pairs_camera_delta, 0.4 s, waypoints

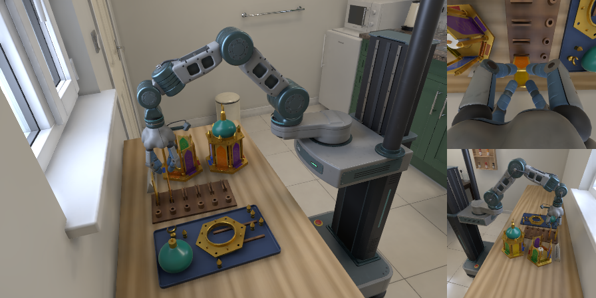R -204 56 1001, 7 84 54, -53 49 -70, 32, tips 0 -25 157, 26 0 158, 0 25 158, -26 0 158. Base. Camera 730, -7 -84 -54

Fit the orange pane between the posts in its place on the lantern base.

position x=+0 y=+8 z=+5 rotation rx=-0.2 ry=-0.1 rz=+0.2 grip=-1 thumb thumb_x=+0 thumb_y=-1 thumb_z=-1 index index_x=+1 index_y=+0 index_z=-1 middle middle_x=+0 middle_y=+0 middle_z=-1 ring ring_x=+0 ring_y=+0 ring_z=+0 | base forward=+0 left=+0 turn_left=+0.0
